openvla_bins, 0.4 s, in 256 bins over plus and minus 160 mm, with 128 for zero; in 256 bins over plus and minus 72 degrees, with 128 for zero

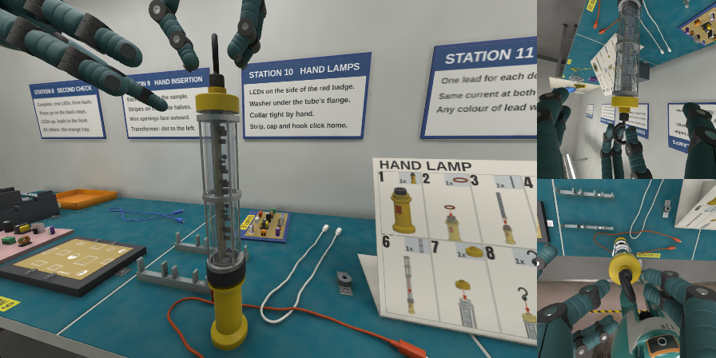R -61 -140 212, 7 98 19, 99 -4 -14, 38, tips 0 -28 145, 12 27 147, -12 27 147. L -132 -93 198, 82 43 38, -33 -19 93, 126, tips 0 76 145, 12 -74 147, -12 -74 147. Base. Camera 284, 0 -98 -20

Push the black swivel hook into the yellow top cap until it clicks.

130 115 125 132 128 133 41 128 134 126 128 124 127 128 125 127 128 128 128 128 128 128 255 128 128 128 128 128 128 128 128 128 128 128 128
